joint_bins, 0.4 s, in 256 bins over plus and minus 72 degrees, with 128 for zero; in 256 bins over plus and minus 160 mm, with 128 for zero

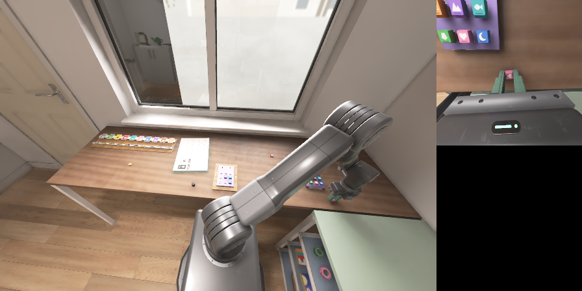R joints 59 63 68 0 49 -62, 314 -550 16, 0 0 -100, 4 -100 0, 17. Torso joints 434. Base. Camera -87 5 739, 71 7 -70, 10 -100 0

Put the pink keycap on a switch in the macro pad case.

123 114 144 128 125 118 0 128 128 128 128
